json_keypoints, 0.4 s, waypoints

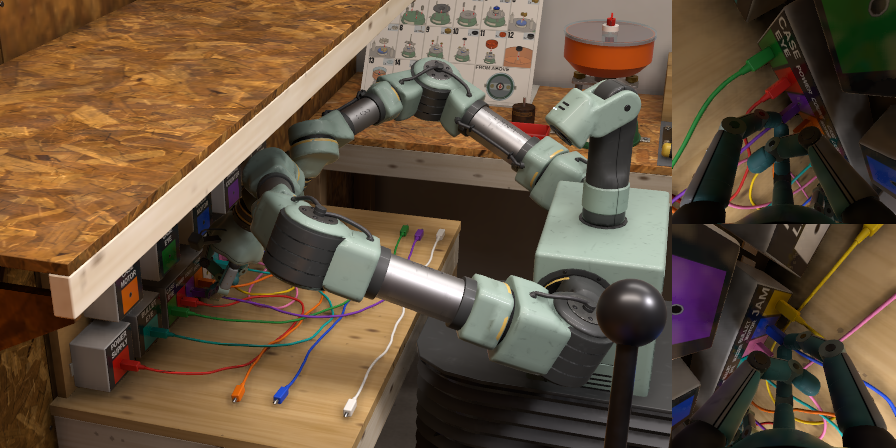R 624 -104 40, 52 -1 -85, -85 1 -52, 14, tips 0 28 101, 8 4 144, -6 4 144. L 626 67 40, 51 0 -86, 86 1 51, 17, tips 0 -28 100, 7 -8 144, -7 -8 143. Base. Camera -33 1433 846, 28 -86 -42, -95 -30 -1
{"right": {"points": [560.7, -102.8, 141.9, 637.9, -103.7, 48.5, 609.3, -103.5, 30.8], "thumb": [0.0, 28.1, 101.4], "index": [8.1, 3.6, 144.2], "middle": [-6.3, 4.1, 144.0]}, "left": {"points": [565.3, 66.9, 143.7, 641.9, 67.6, 49.4, 610.0, 67.3, 30.8], "thumb": [0.0, -28.1, 100.1], "index": [7.3, -7.5, 143.6], "middle": [-7.3, -7.9, 143.3]}, "base": [0.0, 0.0, 0.000]}

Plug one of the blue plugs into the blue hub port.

{"right": {"points": [575.1, -104.7, 142.3, 648.0, -105.7, 46.4, 630.0, -105.5, 35.1], "thumb": [0.0, 28.1, 102.3], "index": [-2.1, -2.9, 137.4], "middle": [2.2, -3.0, 138.3]}, "left": {"points": [580.6, 69.2, 144.6, 652.9, 69.8, 47.9, 631.2, 69.6, 35.0], "thumb": [0.0, -28.1, 102.1], "index": [-0.6, -2.1, 138.8], "middle": [1.4, -1.5, 137.7]}, "base": [-0.2, 0.0, 0.000]}
